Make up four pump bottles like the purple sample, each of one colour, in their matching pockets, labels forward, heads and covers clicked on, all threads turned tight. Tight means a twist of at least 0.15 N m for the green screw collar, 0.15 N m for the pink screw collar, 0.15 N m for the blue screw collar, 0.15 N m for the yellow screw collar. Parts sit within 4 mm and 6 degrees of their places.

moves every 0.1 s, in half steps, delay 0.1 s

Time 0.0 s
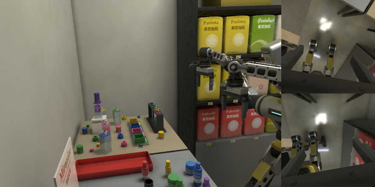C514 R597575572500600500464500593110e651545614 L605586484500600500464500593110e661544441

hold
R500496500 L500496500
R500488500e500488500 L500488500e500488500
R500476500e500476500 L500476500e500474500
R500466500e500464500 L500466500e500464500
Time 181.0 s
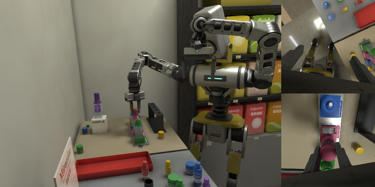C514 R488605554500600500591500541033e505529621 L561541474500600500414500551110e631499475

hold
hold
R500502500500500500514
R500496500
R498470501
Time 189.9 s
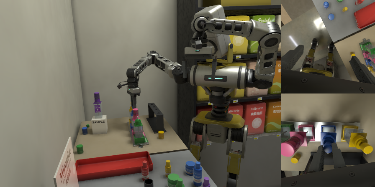C514 R485602576499600500461500592019e521529636 L561541474500600500414500551110e631499475

R500504500
hold
hold
hold
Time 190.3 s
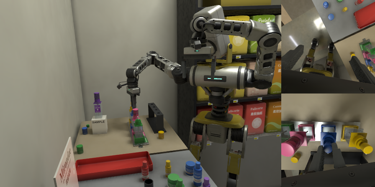C514 R485602576500600500460500592019e521530636 L561541474500600500414500551110e631499476

R500500500500500500537
R500494500
R505476497501498497500
R514460493501494497500
R538464474502492495500
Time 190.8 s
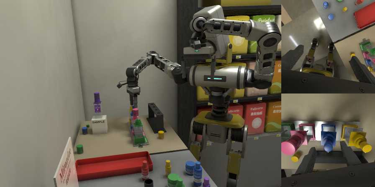C514 R486599576501600500460500592056e521529636 L560541474500600500414500551110e631499476

R563478456503490492500
R574502444504490491500
R576524438505490493500
R572544438505490493500
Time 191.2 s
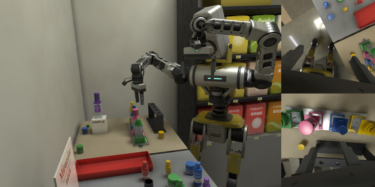C514 R498595567505600503453500588056e517530634 L560541474500600500414500551110e631499476

R565554439503488492500
R559562440503488492500
R556568442503490492500
R548574446505490493500
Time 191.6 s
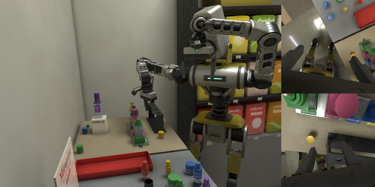C514 R513606554510599507446500584056e501542621 L560541474500600500414500551110e631499476

R544578450505490493500
R535574459503488494500
R524564472503488494500e489556452
R513538486e495524473
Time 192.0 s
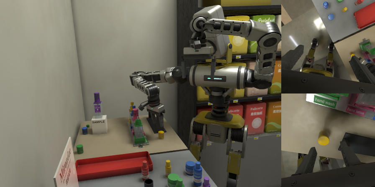C514 R522623543515598512439500579056e491564605 L560541474500600500414500551110e631499476

Re498504496
hold
hold
hold
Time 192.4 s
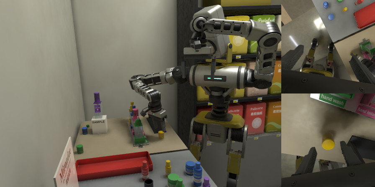C514 R524627541516598513437500578056e491567602 L560541474500600500414500551110e631499475

hold
R504528503
R507554505
R508550507
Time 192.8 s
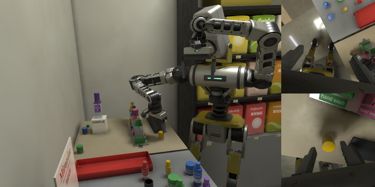C514 R525632542516598513437500578056e491567602 L560541474500600500414500551110e631499475

R505534506
R502516504
R500504500
hold
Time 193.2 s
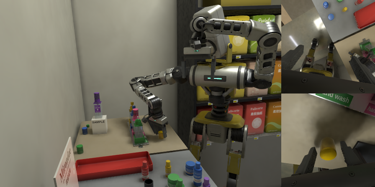C514 R525638543516598513437500578056e491570601 L560541474500600500414500551110e631499475

hold
R500500500500500500468
hold
hold
hold
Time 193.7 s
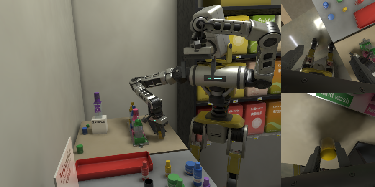C514 R525638542516598513437500578033e491570601 L560541474500600500414500551110e631499475

R500498500
hold
R500494500
R498472501
R496444502
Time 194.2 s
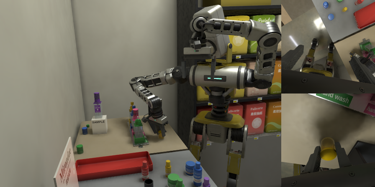C514 R525636542516598513437500578033e491570601 L560541474500600500414500551110e631499475

R495420507
R489404513
R477402525502510499500
R468408539502520499500
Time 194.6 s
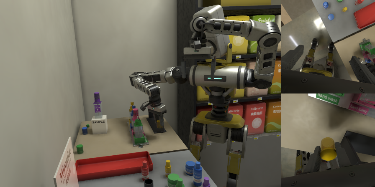C514 R523618545516598513438500578033e491562605 L560541474500600500414500551110e631499475

R458422553500526500500
R447436563500530500500
R440450571499532498500
R438460577501532497500
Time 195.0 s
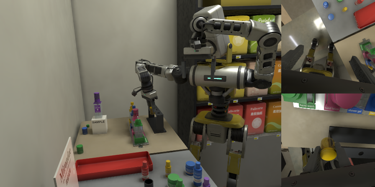C514 R513601557518598509456500590033e501542621 L560541474500600500414500551110e631499475

R438466580500532500500e580448555
R436472581501532502500
R437476582503532501500
R438480584503532501500
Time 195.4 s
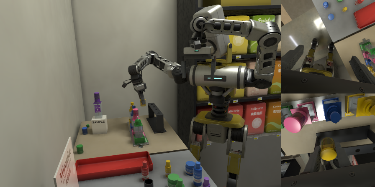C514 R499594574521598504479501598033e519529635 L560541475500600500414500551110e631499475

R439482586501532502500
R440488585500532500500
R450502569502526499500
R464512548503520501500
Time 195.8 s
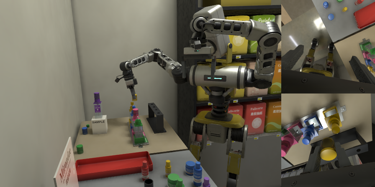C514 R486591593521598498504501600033e528525639 L560541474500600500414500551110e631499475

R482510525
R495504507
R500502500500500500500
hold
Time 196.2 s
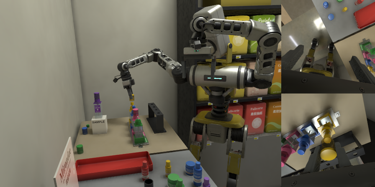C514 R482593598521598498510500600033e529525639 L560541474500600500414500551110e631499475

R499504498
R501522497501500506500
R505540497501502511500
R506542499499502512500
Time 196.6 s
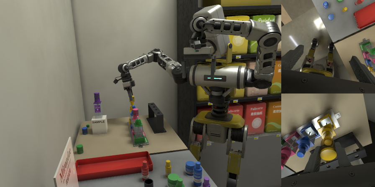C514 R482596597518598498510500599033e529526640 L560541474500600500414500551110e631499475

R503534501501500511500
R500520500
R496510500
R493504499499500498500
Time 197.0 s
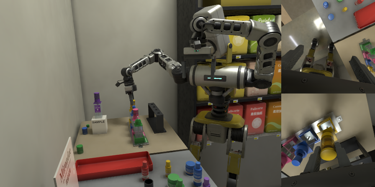C514 R483603597512599499511500599033e530526640 L560541474500600500414500551110e631499475

R494502501500500496500
R496504500499500489500
R498504501497500486500
R503506501499500489500
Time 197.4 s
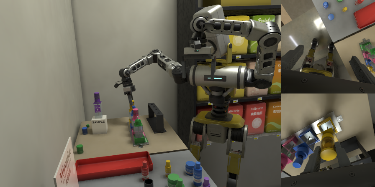C514 R481604597518598498511500599033e528527639 L560541474500600500414500551110e631499475

R504510500
R504516498
R502522499
R502524499
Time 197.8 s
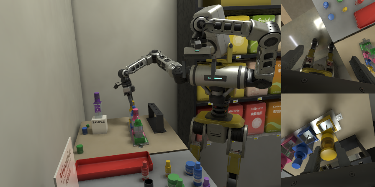C514 R482604598521598498511500599033e526528639 L561541474500600500414500551110e631499475

hold
R499514498
R499506498
R501504497
hold
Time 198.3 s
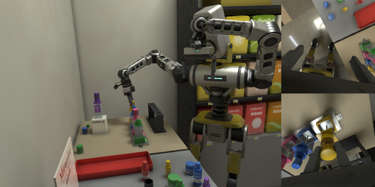C514 R482604598521598498511500599033e526528639 L561541474500600500414500551110e631499475

hold
hold
R500502500500500500540
R500498500500500500540
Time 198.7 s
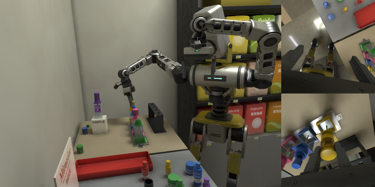C514 R482604598521598498511500599033e526528639 L560541474500600500414500551110e631499475

R499486498500500500540
R499472498498502501540
R498454496500512509537
R495442491503524514500e529486508
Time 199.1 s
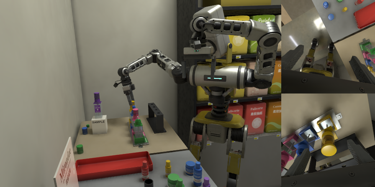C514 R482600597520598497513500599103e527527639 L560541474500600500414500551110e631499475

R492448480505530518500
R485460467506530520500
R475480457506530520500
R469498449506530517500
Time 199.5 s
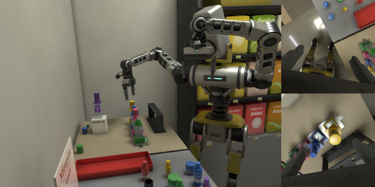C514 R479589592505600499534500594110e531523639 L560541474500600500414500551110e631499475

R465512446508530516500
R463520447509530518500
R460526449509530518500
R459530451511530517500
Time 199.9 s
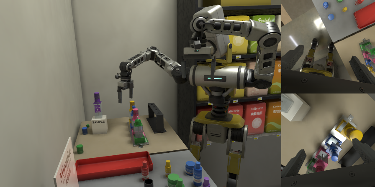C514 R472592580492600506555500584110e521521633 L560541474500600500414500551110e631499475

R457532457513532516500
R455534460513530516500
R453534461514530513500
R452532464514530513500
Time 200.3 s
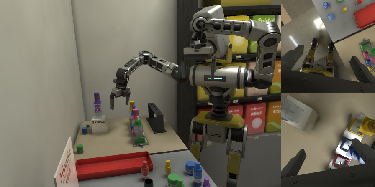C514 R462600570483597518573499569110e507527623 L560541474500600500414500551110e631499475

R449532468514528513500
R450532474515528512500
R449532479514530511500e465662437
R446532478516530510500e476626418
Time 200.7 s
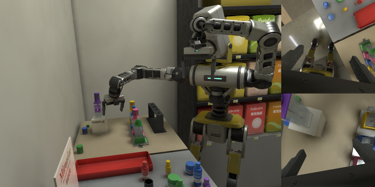C514 R451607564481592533587500550110e494552612 L560541474500600500414500551110e631499475

R442528476518528509500e481582406
R441528481520528508500e483542405
R438528489520528508500e484514407
R436524495520528508500e487498405
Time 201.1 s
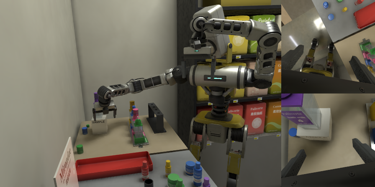C514 R438614560486586549596499528110e489572593 L560541474500600500414500551110e631499475

R448522504521528505500e494496406
R463520510519526506500e498492413
R480510508513516504500e503490445
hold
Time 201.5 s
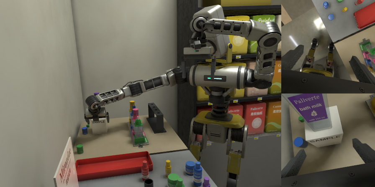C514 R429619560496577564600500507110e488572572 L560541474500600500414500551110e631499475

R495498503
R496498502498500501500
hold
hold
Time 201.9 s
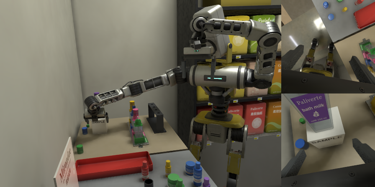C514 R429619561496577564600500506110e488571569 L560541474500600500414500551110e631499475

hold
R498510510
R498522519
R497540533e501508524
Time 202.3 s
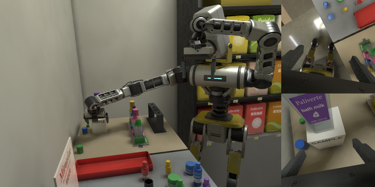C514 R428620562496577564600500506110e488571570 L560541474500600500414500551110e631499475

R498552544e500510530
R500542538
R499526523
R498512510
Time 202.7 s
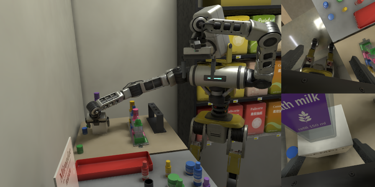C514 R428630570496577564600500506110e488574575 L560541475500600500414500551110e631499475

hold
hold
hold
R502500499500500500474
hold
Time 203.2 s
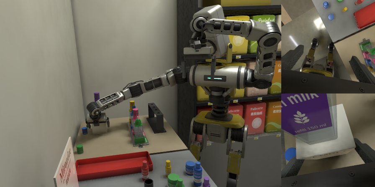C514 R428631571496577564600500506110e488574576 L560541474500600500414500551110e631499475

R502500499502500499500
hold
R505500497
R510500493
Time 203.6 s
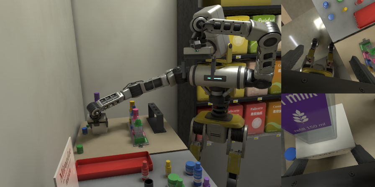C514 R428631571496577564600500506090e488574575 L560541474500600500414500551110e631499475

R517500489
R525500483
R531500477
R535500475
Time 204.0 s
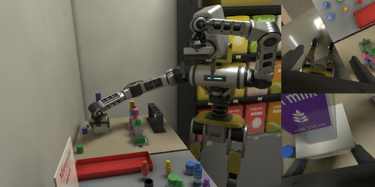C514 R432631568496577564600500506090e489575578 L560541474500600500414500551110e631499475

R536500474
R538500474
R538500474
R536500474
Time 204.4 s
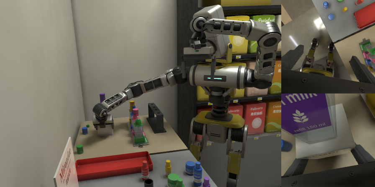C514 R439631562496577564600500506090e489575580 L560541474500600500414500551110e631499475

R531500477
R526500480e499496498
R519500485e499494498
R512500492
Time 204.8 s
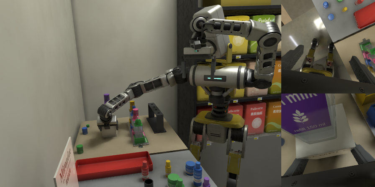C514 R446631557496577564600500506090e489576580 L560541474500600500414500551110e631499475

R507500496
hold
hold
hold
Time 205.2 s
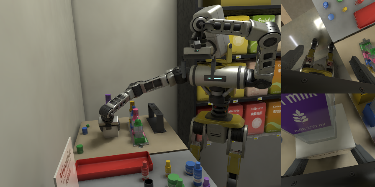C514 R448631556496577564600500506090e489575580 L560541474500600500414500551110e631499475

R500498500500500500520
R501494497
R501480484e495488487
R501466468e492470475
R503448453497502499500e488452463
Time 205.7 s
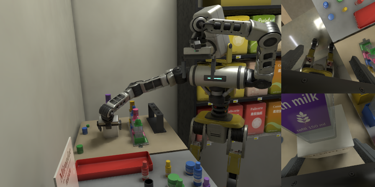C514 R448629554496577564600500506110e488574579 L560541474500600500414500551110e631499475

R498434445493504499500e488436459
R482432444478514500500e490440463
R459436451464524500500e498456474
R437448470458526501500e499464480
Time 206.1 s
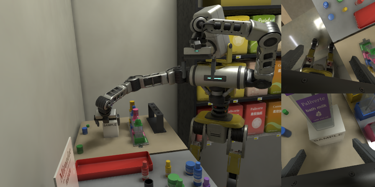C514 R447615543499582558600501501110e486562572 L560541474500600500414500551110e631499475

R422460493457526504500
R417470518457528509500
R422478540456528511500
R430488561457526513500
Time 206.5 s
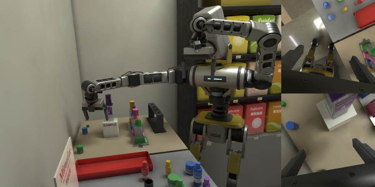C514 R431606541506596528598500480110e486556568 L560541474500600500414500551110e631500476

R438498572460526514500
R451510579461526516500
R460516584460528518500
R467526585462528522500
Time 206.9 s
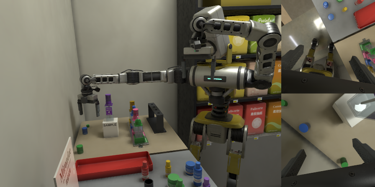C514 R418605556498600496592500460110e486555584 L560541474500600500414500551110e631500476

R475540578463526524500
R479558560463526524500
R480570544464526526500
R480570522466526526500
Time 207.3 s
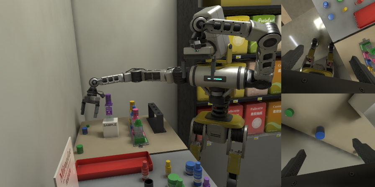C514 R412614572478593470581500442110e492556609 L560541475500600500414500551110e631500476

R482560505471526526500
R490536498482518518500
R496512502
hold
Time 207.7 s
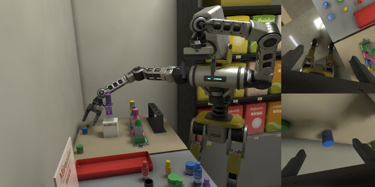C514 R408626575456579458570500428110e496554616 L560541474500600500414500551110e631500476

hold
hold
hold
R493514490500500500460
R484532481500500500460
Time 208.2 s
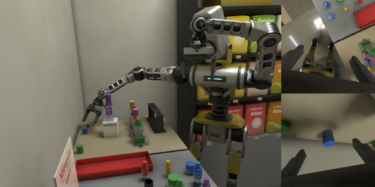C514 R408627575456579458569500428110e496554616 L560541474500600500414500551110e631500476

R476544476500500500460
R475544477500500500476
R482530482
R491514491
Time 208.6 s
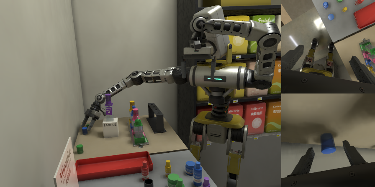C514 R403635570456579457570500428056e492561607 L560541474500600500414500551110e631500476

hold
hold
R500500500
hold
R500500500500500500468
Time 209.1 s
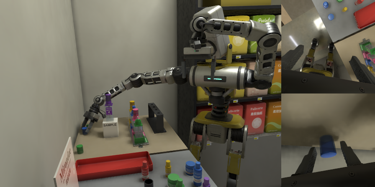C514 R402637569456579457569500428056e491563605 L560541474500600500414500551110e631500476

hold
hold
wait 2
R500498500
R500494500500498500500
